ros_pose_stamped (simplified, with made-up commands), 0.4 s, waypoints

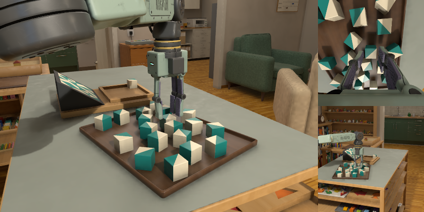R 736 -3 56, 0 0 -100, 99 12 0, 40. Base. Camera 472 -538 272, 38 86 -33, 91 -41 -2
pose: {position: {x: 0.7355, y: -0.0032, z: 0.0557}, orientation: {x: 0.664, y: 0.747, z: 0.001, w: 0.001}}
gripper: {position: 0.0395}
base: {forward: 0.0000, left: 0.0000, turn_left: 0.000}

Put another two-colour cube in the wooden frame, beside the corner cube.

pose: {position: {x: 0.7354, y: -0.0032, z: 0.0496}, orientation: {x: 0.664, y: 0.748, z: 0.001, w: 0.001}}
base: {forward: -0.0001, left: -0.0001, turn_left: 0.000}
